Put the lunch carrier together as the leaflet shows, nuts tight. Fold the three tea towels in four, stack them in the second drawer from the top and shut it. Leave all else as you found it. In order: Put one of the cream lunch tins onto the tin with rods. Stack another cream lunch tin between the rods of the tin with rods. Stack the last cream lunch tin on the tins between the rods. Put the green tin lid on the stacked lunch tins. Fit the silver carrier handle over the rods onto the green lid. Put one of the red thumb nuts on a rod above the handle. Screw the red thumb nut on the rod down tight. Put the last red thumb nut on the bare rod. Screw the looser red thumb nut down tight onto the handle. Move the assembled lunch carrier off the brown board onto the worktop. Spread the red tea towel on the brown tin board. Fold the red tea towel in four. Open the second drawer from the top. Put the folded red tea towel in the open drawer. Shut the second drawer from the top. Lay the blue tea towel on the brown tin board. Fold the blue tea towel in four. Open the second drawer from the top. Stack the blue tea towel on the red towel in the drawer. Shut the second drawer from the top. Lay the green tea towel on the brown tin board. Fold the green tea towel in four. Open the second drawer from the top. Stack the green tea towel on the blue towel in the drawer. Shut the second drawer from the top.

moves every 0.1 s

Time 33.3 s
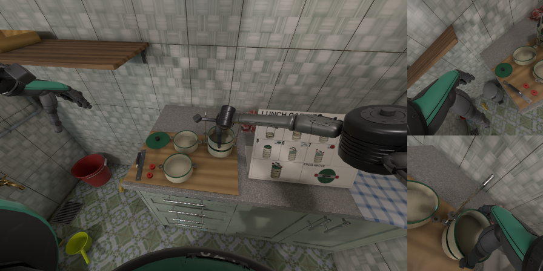C545 R517621376503600502512498599096t516481619i522614619m504614622r488611619l472605602e572543297 L396567343500600500486500401096t515512623i521394624m504394625r487393622l472396602e385574257 E508545

R500503500
R500502500
Rt497514504m500491502
hold
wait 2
R500500499
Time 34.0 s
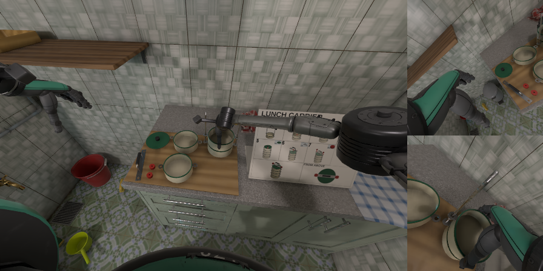C545 R517622377503600502512498599096t515481619i522614620m504614622r488611619l472605602e571544297 L396567343500600500486499401096t515512623i521394624m504394625r487393622l472396602e385574257 E508545

hold
hold
hold
R500500500t499507503i499493503m500496501r500498501
Rt500501500i500500501m500500501r500500501
Rt500499499i500501499m500501499r500501499l500501499
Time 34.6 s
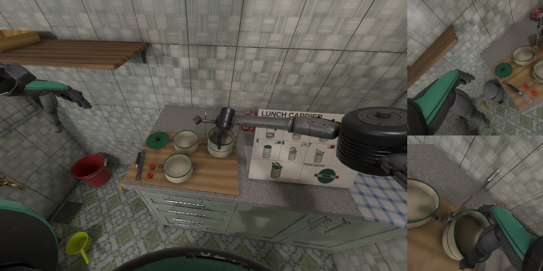C545 R517623376503600502512498599096t515479619i522615619m504614622r487611619l472605602e571544297 L396567343500600500486500401096t515512623i521394624m504394625r487393622l472396602e385574257 E508545

Rt500499499i500501499m500502499r500502498l500502499
Rt500498499i500501499m500502498r500502498l500503498
Rt499498499i500503498m500503498r500503498l500503498
Rt501492495i500508494m500508493r500509494l500509493
Rt499489492i499510491m500510491r500512492l499513489
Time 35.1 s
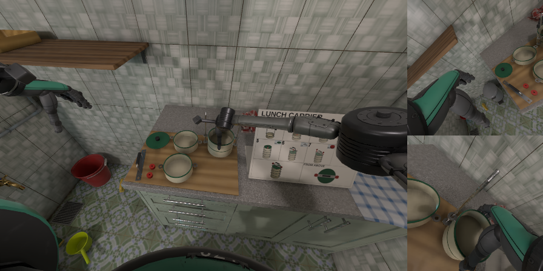C545 R517623376503600502512498599096t515475617i522619616m503619619r487616616l472609598e571544297 L396567343500600500486500401096t515512623i521394624m504394625r487393622l472396602e385574257 E508545

Rt499492494i499507494r500511492l499510491
Rt500497497l498508492
Rt500499498r500503498l499504496
hold
hold
hold
